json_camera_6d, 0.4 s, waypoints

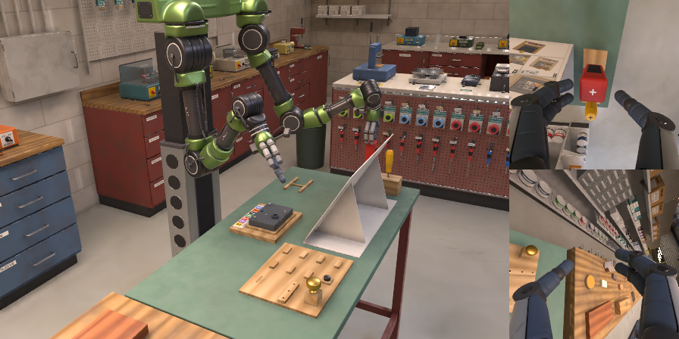R 67 1 1319, 30 67 -67, -28 -61 -74, 60, tips 0 -39 145, 12 38 146, -12 38 146. L 515 -135 2052, 3 93 37, 50 -34 80, 60, tips 0 39 145, 12 -38 146, -12 -38 147. Base. Camera 1760, -3 -93 -38
{"right": {"position": [0.067, 0.001, 1.319], "rotation": [0.909, -0.416, -0.004, -0.283, -0.612, -0.738], "gripper": 0.060, "thumb": [0.000, -0.039, 0.145], "index": [0.012, 0.038, 0.146], "middle": [-0.012, 0.038, 0.146]}, "left": {"position": [0.515, -0.135, 2.052], "rotation": [-0.865, -0.166, 0.473, 0.501, -0.336, 0.798], "gripper": 0.060, "thumb": [0.000, 0.039, 0.145], "index": [0.012, -0.038, 0.146], "middle": [-0.012, -0.038, 0.147]}, "base": [0.000, 0.000, 0.000]}

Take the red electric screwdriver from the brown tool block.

{"right": {"position": [0.067, 0.001, 1.319], "rotation": [0.909, -0.416, -0.004, -0.283, -0.613, -0.738], "gripper": 0.061, "thumb": [0.000, -0.040, 0.145], "index": [0.012, 0.038, 0.146], "middle": [-0.012, 0.039, 0.147]}, "left": {"position": [0.517, -0.070, 2.077], "rotation": [-0.862, -0.168, 0.479, 0.507, -0.336, 0.794], "gripper": 0.060, "thumb": [0.000, 0.039, 0.145], "index": [0.012, -0.038, 0.146], "middle": [-0.012, -0.038, 0.147]}, "base": [0.000, 0.000, 0.000]}
